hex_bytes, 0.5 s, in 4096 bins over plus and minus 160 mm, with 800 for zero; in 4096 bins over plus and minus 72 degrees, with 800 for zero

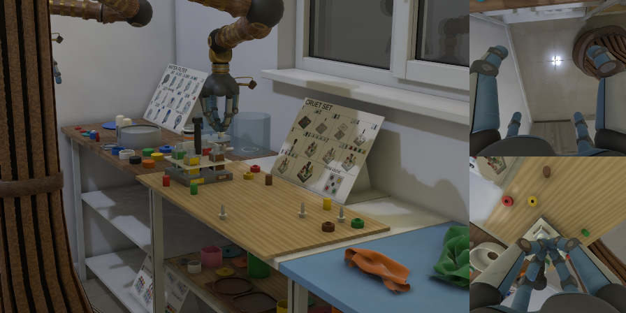R -46 494 2303, 0 100 0, -87 0 -49, 4, tips 0 -11 180, 12 0 179, 0 13 180, -12 0 179. L -772 389 2687, 0 100 0, 94 0 -33, 195, tips 0 110 179, 110 0 179, 0 -110 179, -110 0 179. Base. Camera 698, 0 25 97, 100 0 0

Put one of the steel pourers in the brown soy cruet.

6B480A914800800800FFF8008008008008008008008008008008008007FE8027FE800800800000800800800800800800800800800800800800800800800
